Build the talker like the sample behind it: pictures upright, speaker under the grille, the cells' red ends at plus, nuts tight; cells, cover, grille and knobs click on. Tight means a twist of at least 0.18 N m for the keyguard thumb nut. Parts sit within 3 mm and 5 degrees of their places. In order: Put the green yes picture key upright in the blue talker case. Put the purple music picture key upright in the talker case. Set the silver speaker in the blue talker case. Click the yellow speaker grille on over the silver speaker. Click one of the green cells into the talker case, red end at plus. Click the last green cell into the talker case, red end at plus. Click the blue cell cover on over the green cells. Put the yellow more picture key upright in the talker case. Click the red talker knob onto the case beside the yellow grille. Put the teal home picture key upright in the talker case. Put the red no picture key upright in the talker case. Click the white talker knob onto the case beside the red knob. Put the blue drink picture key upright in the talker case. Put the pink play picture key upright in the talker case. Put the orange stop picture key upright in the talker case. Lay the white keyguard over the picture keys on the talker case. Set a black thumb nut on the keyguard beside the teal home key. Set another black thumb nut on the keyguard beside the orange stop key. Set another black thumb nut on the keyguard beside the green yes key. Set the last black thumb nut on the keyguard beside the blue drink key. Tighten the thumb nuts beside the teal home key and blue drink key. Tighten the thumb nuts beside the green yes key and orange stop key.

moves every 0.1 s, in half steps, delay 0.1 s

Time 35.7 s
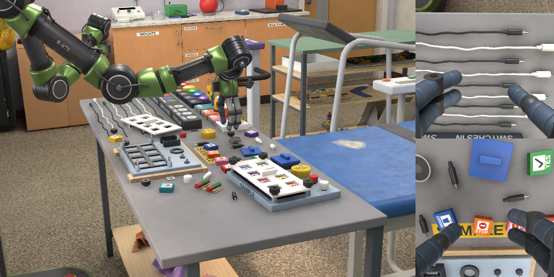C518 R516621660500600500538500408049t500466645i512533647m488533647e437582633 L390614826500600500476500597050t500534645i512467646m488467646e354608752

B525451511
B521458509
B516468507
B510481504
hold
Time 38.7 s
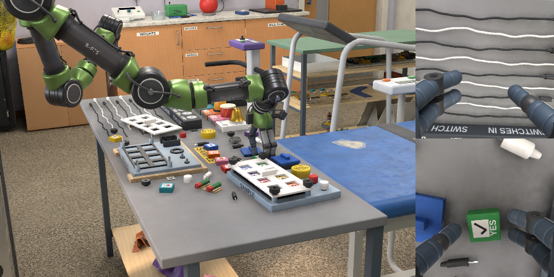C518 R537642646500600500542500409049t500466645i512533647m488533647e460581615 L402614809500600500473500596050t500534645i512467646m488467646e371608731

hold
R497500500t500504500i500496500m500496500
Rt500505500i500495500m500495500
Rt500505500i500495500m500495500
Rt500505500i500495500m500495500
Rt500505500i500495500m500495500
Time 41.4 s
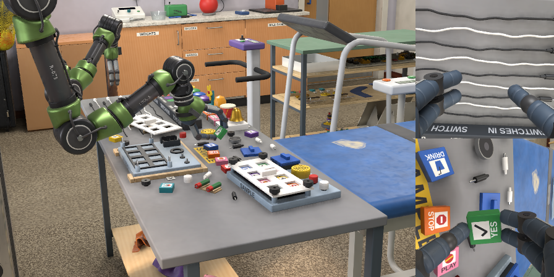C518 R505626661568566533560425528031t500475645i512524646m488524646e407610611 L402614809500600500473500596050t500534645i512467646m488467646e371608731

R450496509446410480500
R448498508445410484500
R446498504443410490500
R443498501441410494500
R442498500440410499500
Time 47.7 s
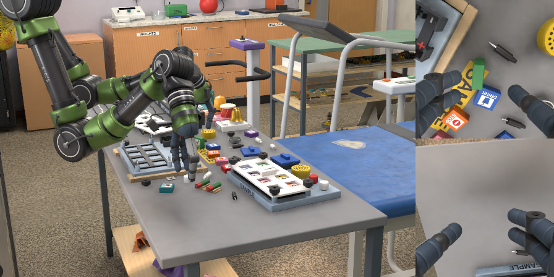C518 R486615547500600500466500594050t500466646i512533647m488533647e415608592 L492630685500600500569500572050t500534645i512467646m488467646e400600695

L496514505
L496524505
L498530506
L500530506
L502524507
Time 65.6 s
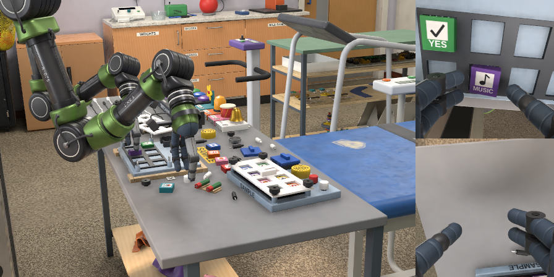C518 R486615548500600500466500594050t500466646i512533647m488533647e415608592 L442632653500600500532500405046t500532645i512469647m488469647e365612704

L498508499
L499512502
L499516502
L497516503
L497512503
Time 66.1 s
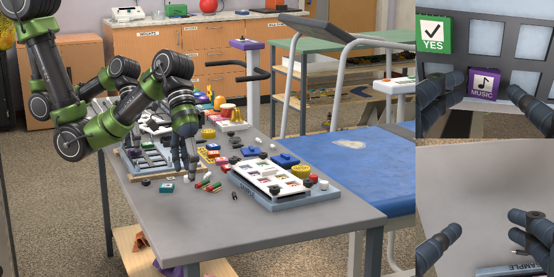C518 R486615548500600500466500594050t500466646i512533647m488533647e415608592 L442635653500600500532500405046t500532645i512469647m488469647e364612704

L496508505
L495504506
L495502509
L495500509
L495500509
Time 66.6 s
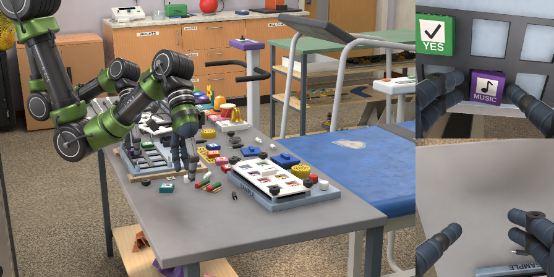C518 R486615548500600500466500594050t500466646i512533647m488533647e415608592 L441636654500600500532500405046t500532645i512469647m488469647e363612705

L495500506
L496498505
L497498500
L500496497
L501496496
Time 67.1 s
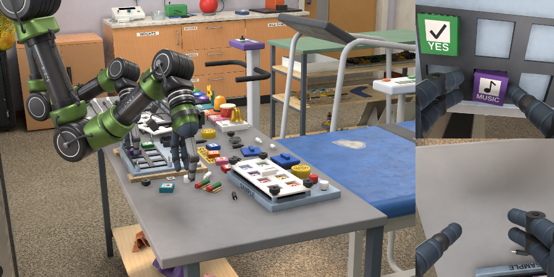C518 R486615548500600500466500594050t500466646i512533647m488533647e415608592 L441636655500600500532500405046t500532645i512469647m488469647e362612705

L501496496
hold
L498498499
L497498500
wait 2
L496502505
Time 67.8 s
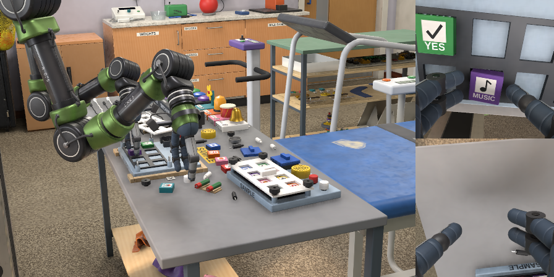C518 R486615548500600500466500594050t500466646i512533647m488533647e415608592 L441636654500600500532500405046t500532645i512469647m488469647e363612705

L495502509
L494502510
L495500509
hold
L497500503
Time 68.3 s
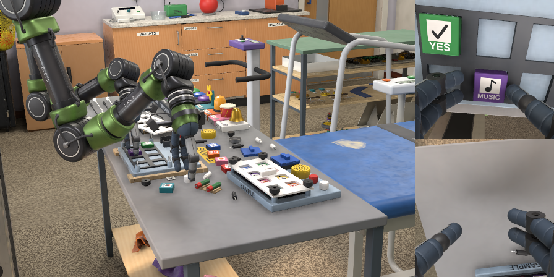C518 R486615548500600500466500594050t500466646i512533647m488533647e415608592 L441636656500600500532500405046t500532645i512469647m488469647e362612705

L499500502
L500498497
L501496493
L502494491
hold
hold
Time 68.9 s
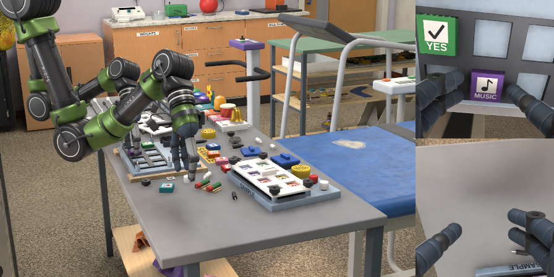C518 R486615548500600500466500594050t500466646i512533647m488533647e415608592 L441636655500600500532500405046t500532645i512469647m488469647e363612705

hold
R502500528500494500500t500496500i500504500m500504500 L496472502
R509504560500486500500 L494448513
R517508602500476500500 L483436554500496500500
R525512633500466500500 L470448601500492500500
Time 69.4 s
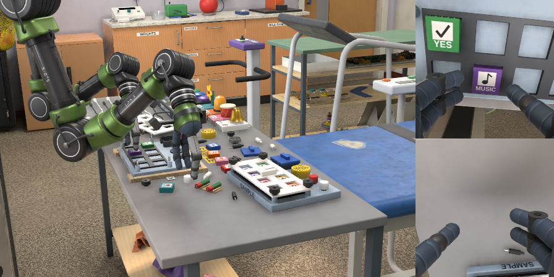C518 R487615552500600500463500593055t500463646i512536647m488536647e414608593 L441632655500600500532500405046t500532645i512469647m488469647e364612704

R528512654500460500500 L459464639500488500500
R528512660500454500500 L453478652500484500500
R530514661501452498500 L452486657500478500500
R530516661501450498500 L453488655502472501500
R530516661501448498500 L453488655502466501500
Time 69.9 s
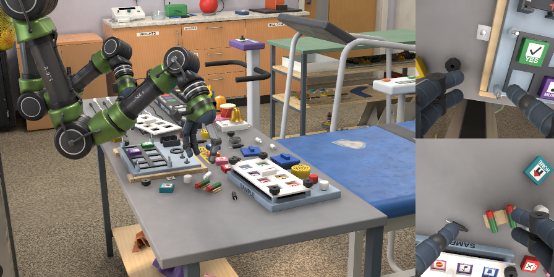C518 R496619587500600499434501575057t500462646i512537647m488537647e412610601 L433624686500600499543499410046t500532645i512469647m488469647e353612708

R530516661503446500500 L453488658502460501500
R530516661503444500500 L453490658502454501500
R530514661503444500500 L453490658503450500500
R531514662501444498500 L453490658503446500500
R533514661501444498500 L453488658504442501500
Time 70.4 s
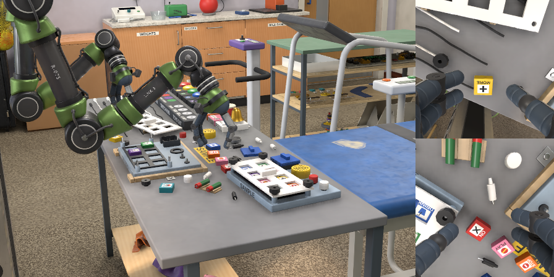C518 R504622622500600499409500542057t500462646i512537647m488537647e414609609 L425621721501600499570499428046t500532645i512469647m488469647e346611703

R533514661501444498500 L453488658503438503500
R531514662503446500500 L453488658502436501500
R530514661503448500500 L453488658502432501500
R531514659503448500500 L453488658502430501500
R531514659503452500500 L453488658502430501500
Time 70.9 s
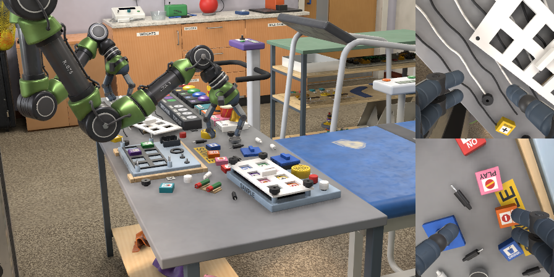C518 R511626654500600499400500506057t500462646i512537647m488537647e423605619 L417619752501600499593499464046t500532645i512469647m488469647e354612705

R533514658501454498500 L453488658502430501500
R530512645501462498500 L453488658502430501500
R526514623501468498500 L454488656504432501500
R519520582503480500500 L458488643504438501500
R510526546503488500500 L465488623504448501500
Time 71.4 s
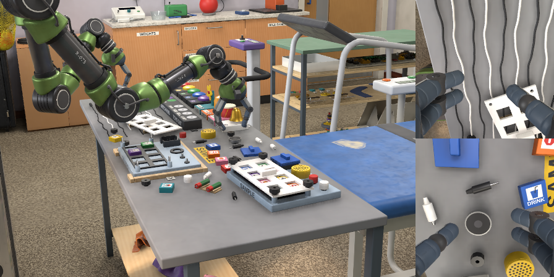C518 R519630690500600499404499472057t500462646i512537647m488537647e434595634 L407616791500600499598500521046t500532645i512469647m488469647e362611721

R505520515 L471490594502462501500
L479492567502474501500
L489496538502486501500
R500500497501500498500
L499498502503498500500
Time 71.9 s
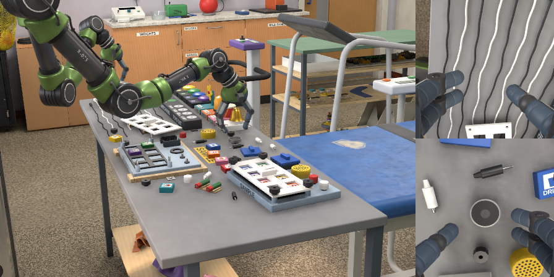C518 R520633694500600500405500468057t500462646i512537647m488537647e436593637 L403615808500600499590501543046t500532645i512469647m488469647e365608733

L498498499
hold
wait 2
R498498496 L500498494
R500498494
hold
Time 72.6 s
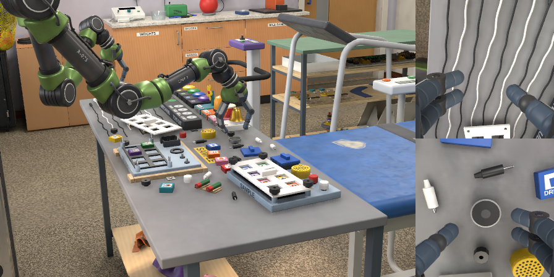C518 R520633694500600500405500468057t500462646i512537647m488537647e436593637 L403615808500600500590500543046t500532645i512469647m488469647e365608733

hold
hold
R498508496 L500498497
R500518494
R500526494
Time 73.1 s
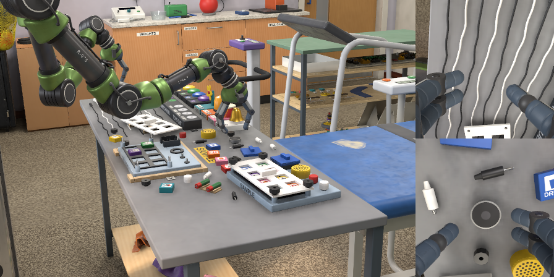C518 R520634693500600500405500468057t500462646i512537647m488537647e435593636 L403615808500600500590500543046t500532645i512469647m488469647e365608733

R501530496
R501530496
R500528497
R500520497
R498514499
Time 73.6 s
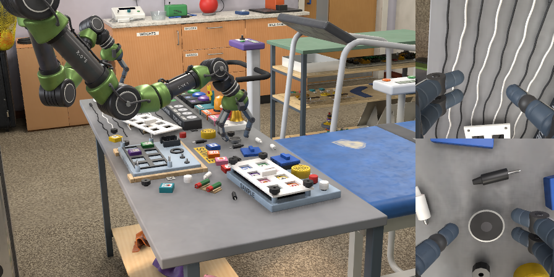C518 R521641693500600500405500468057t500462646i512537647m488537647e435594636 L403615808500600500590500543046t500532645i512469647m488469647e365608733

R498508499
hold
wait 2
Rt500504500i500496500m500496500
R498500496t500505500i500495500m500495500
Rt500505500i500494500m500494500
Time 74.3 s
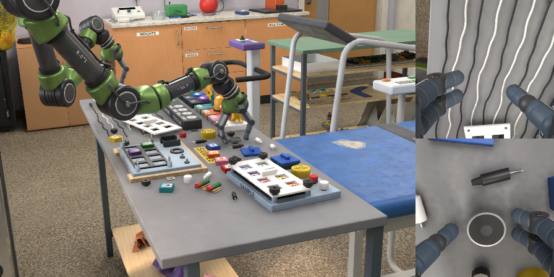C518 R521642693500600500405500468056t500463646i512536647m488536647e435594635 L403615808500600500590500543046t500532645i512469647m488469647e365608733

Rt500505500i500494500m500494500
Rt500505500i500494500m500494500
Rt500505500i500494500m500494500
Rt500505500i500494500m500494500
Rt500506500i500494500m500494500
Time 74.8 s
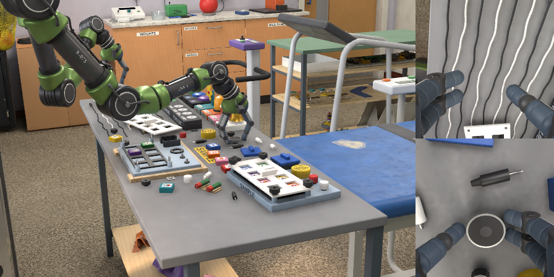C518 R521642692500600500405500468040t500471646i512528647m488528647e434594635 L403615808500600500590500543046t500532645i512469647m488469647e365608733

Rt500501500i500494500m500499500
R498494499t500503499i500497499m500497499
R498476499t500507498i500495498m500493498
R495452496t500512496i500493497m500491497
R473432476t500509497i500494498m500493498
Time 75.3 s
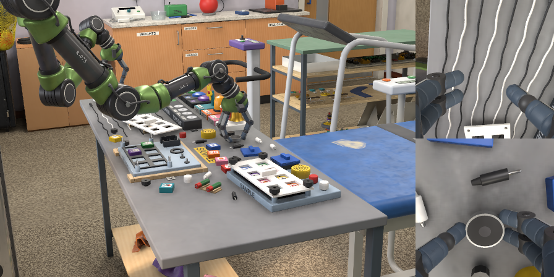C518 R521641692500600500405500468035t500472646i512524647m488526647e435594635 L403615808500600500590500543046t500532645i512469647m488469647e365608733

R444428454
R413448433m500492498
R393470418t500510498i500493498m500491498
R383490409i500492498m500490498
R380496407t500511497m500490497
